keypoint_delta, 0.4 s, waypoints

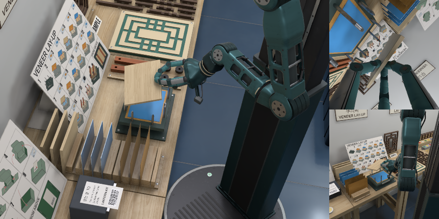R 73 1289 1263, -94 33 3, -33 -93 -15, 2, tips 0 -16 152, 5 3 151, -5 3 151. Base. Camera 1487, 5 75 66, 100 -7 0

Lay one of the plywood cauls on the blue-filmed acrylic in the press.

R515512491512524525497481537t500526485i472484475m528484475 B501500500
